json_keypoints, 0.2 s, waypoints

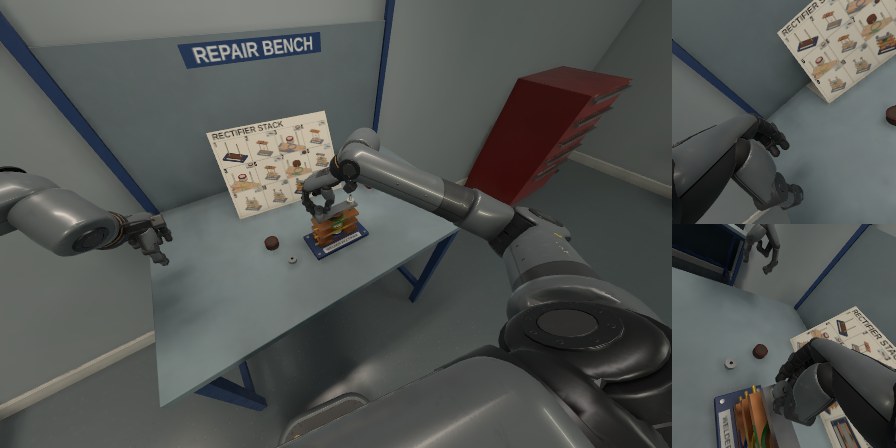R 581 -139 154, 0 0 -100, 57 82 1, 17, tips 13 29 123, 25 63 125, 6 63 124, -13 42 58. L 558 246 172, 1 -1 -100, -99 -13 -1, 53, tips 17 -11 123, 27 -81 125, 6 -81 124, -13 -40 66. Base. Head -20 47. Camera 124 -27 593, 64 -23 -73, -34 -94 0
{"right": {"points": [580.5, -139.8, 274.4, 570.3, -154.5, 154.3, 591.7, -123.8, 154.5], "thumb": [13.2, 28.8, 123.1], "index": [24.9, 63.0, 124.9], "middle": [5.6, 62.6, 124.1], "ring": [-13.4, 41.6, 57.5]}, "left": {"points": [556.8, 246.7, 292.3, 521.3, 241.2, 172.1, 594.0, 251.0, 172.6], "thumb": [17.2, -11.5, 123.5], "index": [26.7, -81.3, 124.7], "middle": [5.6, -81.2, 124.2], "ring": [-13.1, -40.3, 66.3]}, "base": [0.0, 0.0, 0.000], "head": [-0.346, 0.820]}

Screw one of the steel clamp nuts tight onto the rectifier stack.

{"right": {"points": [582.1, -139.0, 274.2, 574.2, -145.7, 154.2, 591.0, -131.4, 154.3], "thumb": [22.2, 64.3, 107.6], "index": [22.9, 42.9, 117.4], "middle": [5.6, 46.6, 116.6], "ring": [-13.4, 42.7, 56.5]}, "left": {"points": [557.4, 246.9, 291.9, 521.9, 241.3, 171.7, 594.5, 251.2, 172.2], "thumb": [17.3, -11.0, 123.5], "index": [27.1, -81.8, 124.7], "middle": [5.6, -81.9, 124.2], "ring": [-13.3, -40.3, 65.9]}, "head": [-0.343, 0.820]}
